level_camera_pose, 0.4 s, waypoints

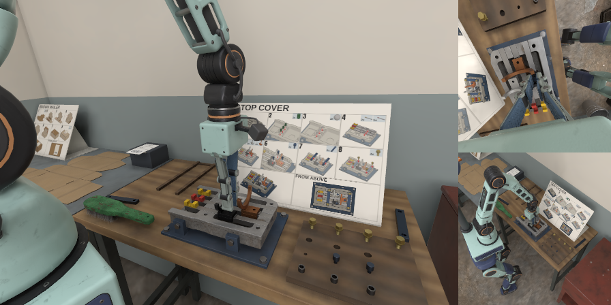R -16 274 448, -1 100 0, -46 0 -89, 10. Base. Camera 360, -2 34 94, 100 6 0
R496568362499600500454500411010 B500500500

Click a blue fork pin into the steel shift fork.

R496571362499600500454499411000
